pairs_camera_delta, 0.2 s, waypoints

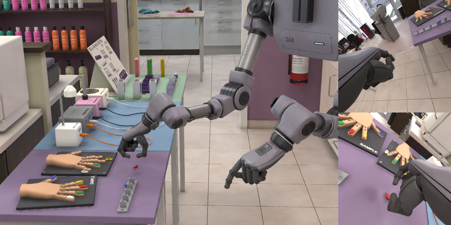R -127 163 1822, 1 96 29, -98 -4 17, 10, tips 16 29 108, 22 63 109, 5 44 74, -11 40 66, -27 38 60. L 221 201 1391, -9 93 35, 96 -2 28, 0, tips 27 -83 88, 26 -110 121, 5 -41 64, -11 -37 59, -27 -37 55. Base. Camera 739, -2 -95 -30

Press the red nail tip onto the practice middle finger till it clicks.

R: position x=+8 y=-1 z=+7 rotation rx=+0.9 ry=+18.2 rz=+5.6 grip=+1 thumb thumb_x=+0 thumb_y=+0 thumb_z=+0 index index_x=+0 index_y=+0 index_z=+0 middle middle_x=+0 middle_y=+0 middle_z=+0 ring ring_x=+0 ring_y=+0 ring_z=+0 little little_x=+0 little_y=+0 little_z=+0 | L: position x=+0 y=+0 z=+0 thumb thumb_x=+0 thumb_y=+0 thumb_z=+0 index index_x=+0 index_y=-1 index_z=+0 middle middle_x=+0 middle_y=+1 middle_z=+0 ring ring_x=+0 ring_y=+0 ring_z=+0 little little_x=+0 little_y=+0 little_z=+0 | base forward=+0 left=+0 turn_left=+0.0
